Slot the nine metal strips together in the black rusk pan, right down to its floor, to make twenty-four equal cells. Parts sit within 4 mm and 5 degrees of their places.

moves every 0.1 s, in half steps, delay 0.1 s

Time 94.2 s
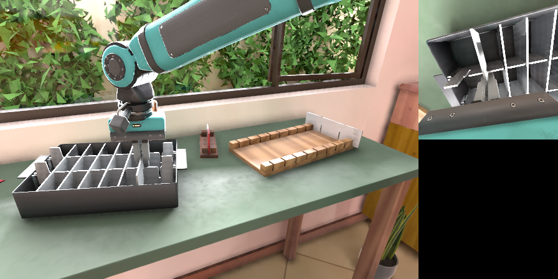C524 R462576373500600500401500488002

R503526500
hold
hold
hold
R501500498500500500516
hold
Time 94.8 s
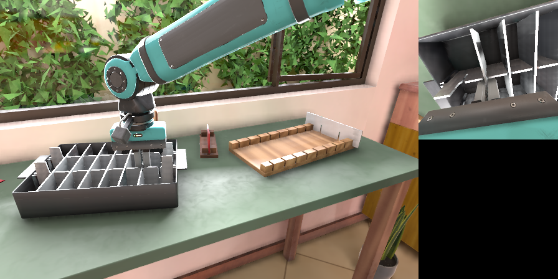C524 R462580373500600500401500488002

R501498498
R503490500
R503474500
R503452500
R506418502
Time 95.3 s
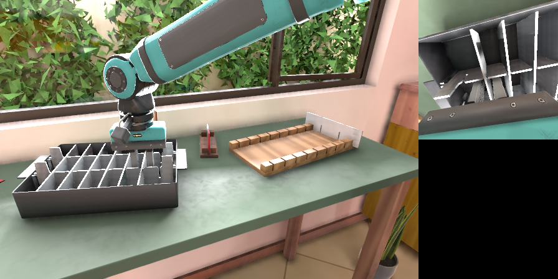C524 R462580373500600500401500488018

R516392505
R544388518500498500500
R577402532500494500500
R605430545500492500500
R623454552500490500500
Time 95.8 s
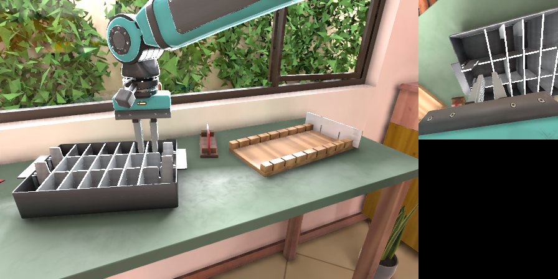C524 R467562375500600500401500487018

R632476556500490500500
R635488559500490500500
R637496560500490500500
R637496560501490498500
R638498561501488498500
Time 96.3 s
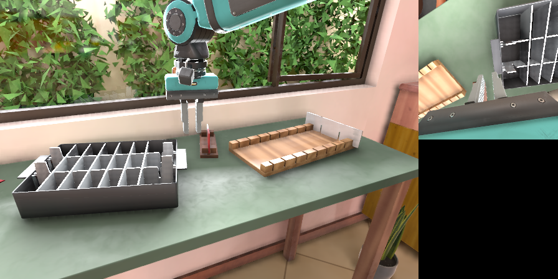C524 R492556387500600500402500480018

R638498559501488498500
R638498559501488498500
R638498559501490498500
R637498560501490498500
R637498560500490500500
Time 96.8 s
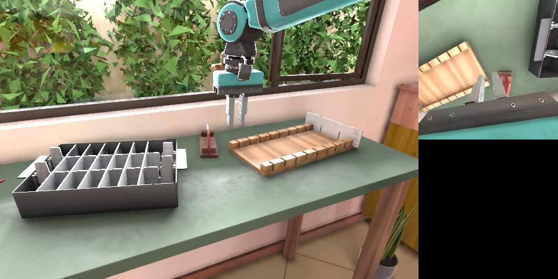C524 R519556399500600500404500473018

R637498560500490500500
R637498560501490498500
R637498560501490498500
R638498559501490498500
R638498559501488498500
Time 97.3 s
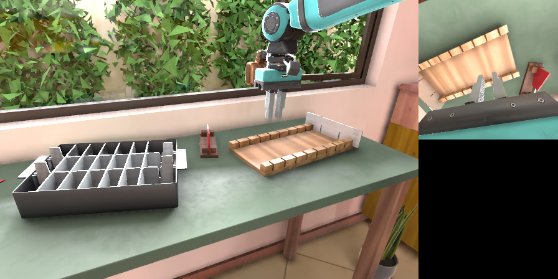C524 R546556412500600499406499466018

R637498560501488498500
R637498560501490498500
R637500560501490498500
R637502560501490498500
R635506559501490498500
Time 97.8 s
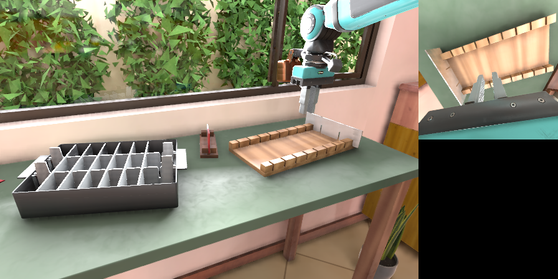C524 R573556424499600499409499459018

R628512555501490498500
R616520551501490498500
R588528538
R561530527
R533524514
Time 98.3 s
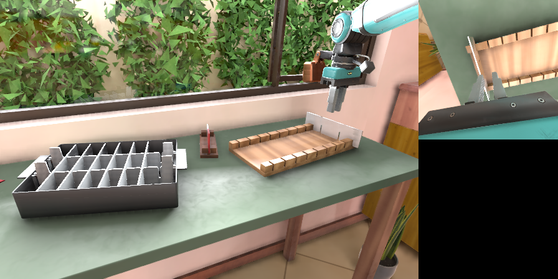C524 R597559435499600500412499453018

hold
hold
hold
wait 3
R497498497
hold
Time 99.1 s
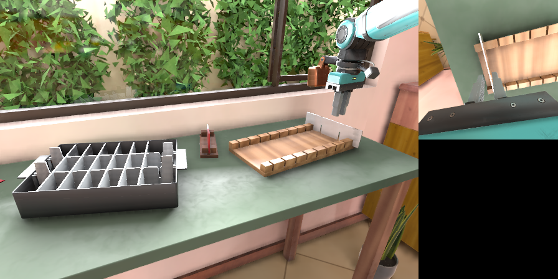C524 R601563437500600500412500453018

hold
hold
hold
R498524496
R498552496
R500574497
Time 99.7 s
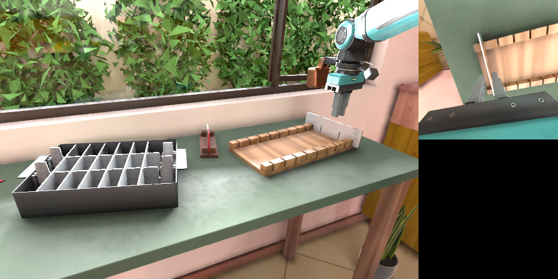C524 R601564437500600500412500453018

R498576499
R500562497
R500544497
hold
hold
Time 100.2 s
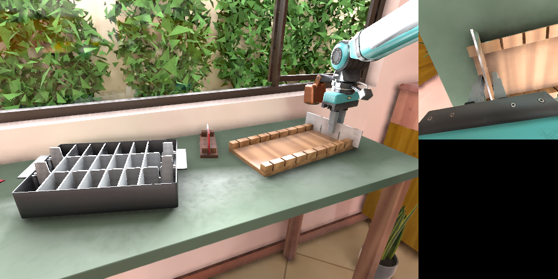C524 R601577437500600500412500453018

hold
hold
R498498499500500500482
hold
hold
hold
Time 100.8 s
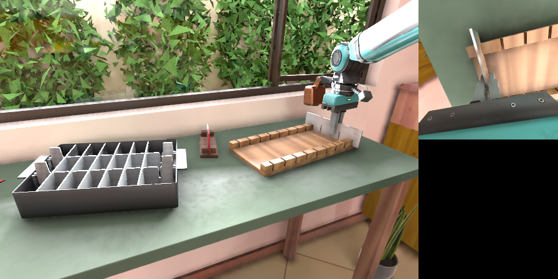C524 R601578437500600500412500453002

R500494497
R501476498
R501448498
R501410498
R495380496
R470376483
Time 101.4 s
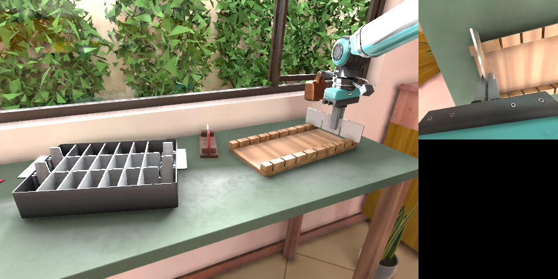C524 R601572437500600500412500453002

R440388469500504500500
R406418454502506501500
R383448443502510501500
R369472436502510501500
R363488434502512501500
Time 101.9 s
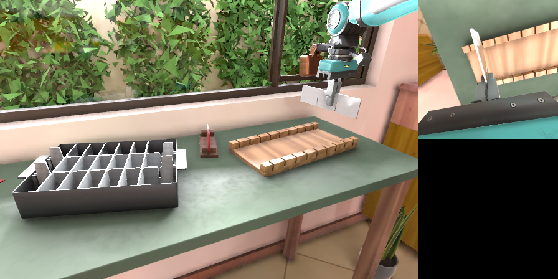C524 R589552431500600501411500455002

R361496433502512501500
R361498433502512504500
R360498432502512504500
R360498432502512504500
R360498432502512501500
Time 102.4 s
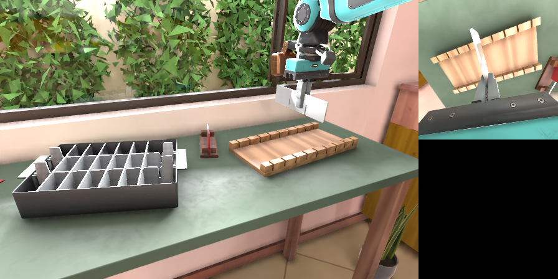C524 R562551418500600502407500463002

R361500433502512501500
R361500433502512501500
R361500433500512503500
R361498433502512504500
R361498433502512504500
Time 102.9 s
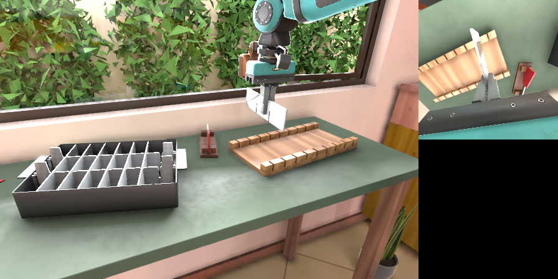C524 R534551405500600504404501470002

R361500433502512501500
R361498433502512501500
R361500433502512501500
R361500433502512501500
R361500433502512501500
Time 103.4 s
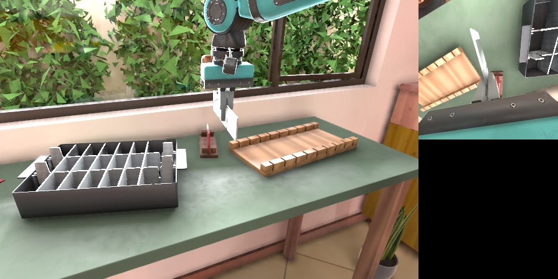C524 R506551391500600505402501479002

R361504433502512501500
R367508438500510503500
R379514442500510503500
R407522455500508503500
R436524468
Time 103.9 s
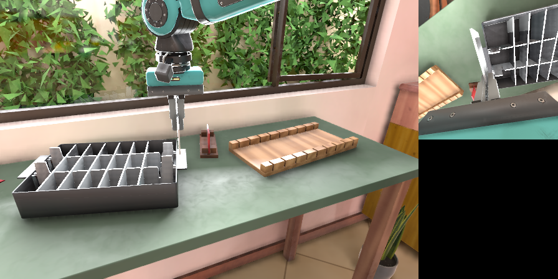C524 R480552378500600506401501486002

R463518482
hold
hold
hold
R503498500
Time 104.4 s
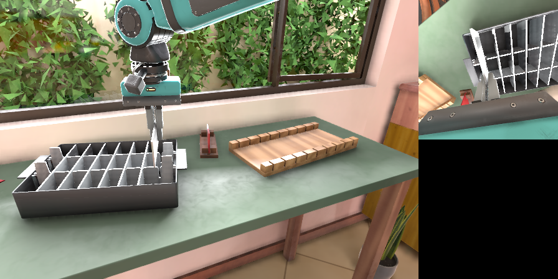C524 R471556374499600506401500488002

hold
hold
hold
R506496499
R507496501
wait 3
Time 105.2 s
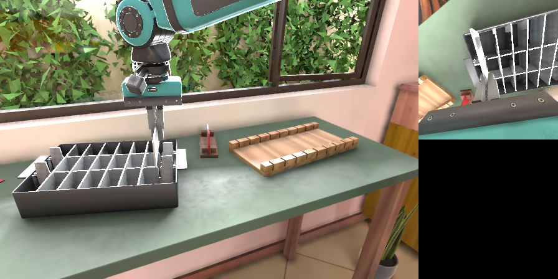C524 R471556374499600506401500488002

hold
R501516498
R501536498
R501546498
R501544498
R504534495
R504526495
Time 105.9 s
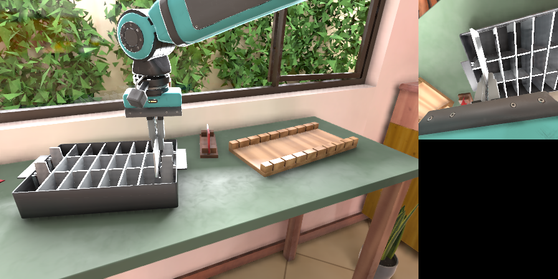C524 R471562374499600506401500488002

R504520495497500500500
R503518497493500499500
R502520501490500500500
R503524503488500498500
R502534501
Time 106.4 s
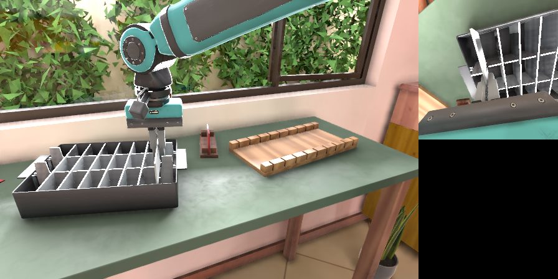C524 R471568374499600504401500488002

R502546501
R502552501
R503550500
R503540500
R503526500
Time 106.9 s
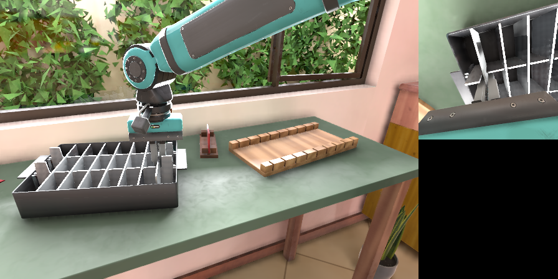C524 R471577374500600500401500488002

R503512500
hold
hold
hold
R501500498500500500516
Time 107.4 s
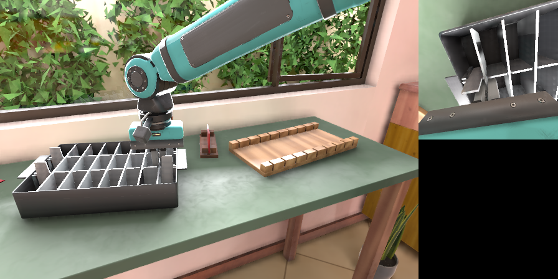C524 R471580374500600500401500488002

hold
R502498501
R503490500
R503468500
R503442500
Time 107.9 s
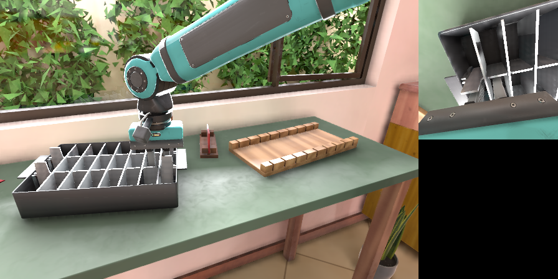C524 R471580374500600500401500488018

R503408500
R503382500
R503366500
R501362498
R501380498
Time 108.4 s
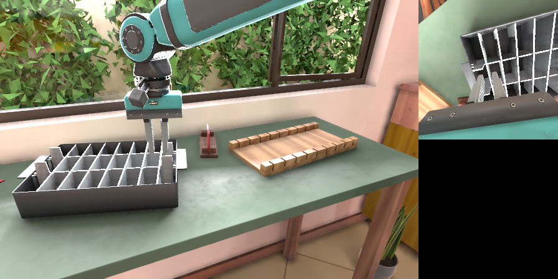C524 R471560374500600500401500488018

R503406500
R503440500
hold
hold
hold
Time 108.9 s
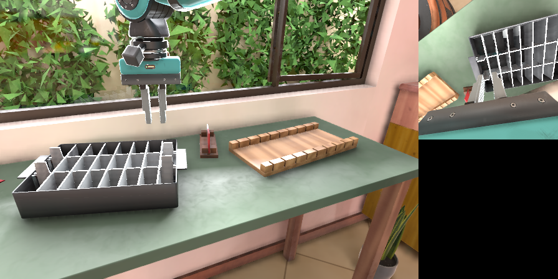C524 R471546374500600500401500488018

hold
hold
hold
hold
hold
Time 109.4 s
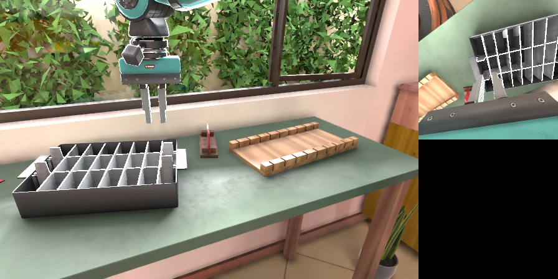C524 R471546374500600500401500488018

hold
hold
hold
hold
hold
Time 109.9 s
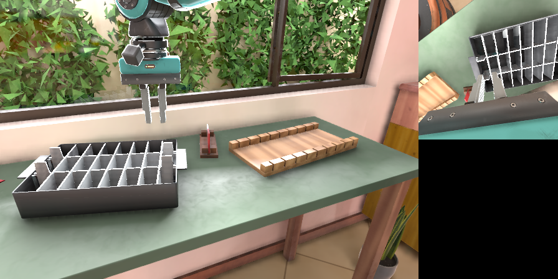C524 R471546374500600500401500488018

done
